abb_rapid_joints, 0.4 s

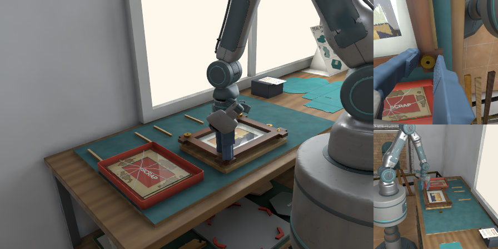R joints -34 25 138 7 20 -51, 313 204 71, -6 1 -100, -98 21 6, 32. Torso joints 227. Base. Camera -416 672 557, 83 -39 -40, -45 -89 -6
MoveAbsJ [-34.1,24.8,137.7,7.2,20.0,-50.6], vmax, fine, tool0;
g_MoveTo 31.9;
Set_torso [227.4];
Set_base [0.0,0.0,0.0];

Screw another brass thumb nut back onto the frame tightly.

MoveAbsJ [-34.4,25.1,137.3,-1.7,21.5,-96.4], vmax, fine, tool0;
